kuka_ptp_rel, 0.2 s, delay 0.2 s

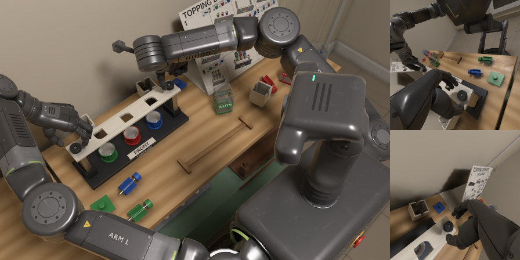R joints 118 4 -104 71 84 -107 122, 562 -47 173, 0 0 -100, 46 -89 0, 47, tips 15 16 124, 24 78 125, 7 78 125, -10 40 66, -22 39 59. L joints 107 34 -91 43 129 -111 -103, 553 281 172, 1 0 -100, 52 85 0, 46, tips 15 -17 124, 24 -78 125, 6 -78 125, -10 -40 66, -21 -39 59. Torso joints 229. Base. Camera -15 331 905, 43 -36 -83, -65 -76 -1

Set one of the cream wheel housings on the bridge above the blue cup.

R: PTP_REL {A1 1.21, A2 4.07, A3 -0.25, A4 6.00, A5 -1.04, A6 4.33, A7 -5.31}
R: GRIP(67.7)
L: PTP_REL {A1 -1.09, A2 -3.17, A3 0.44, A4 -4.17, A5 -0.78, A6 6.75, A7 2.06}
L: GRIP(68.1)
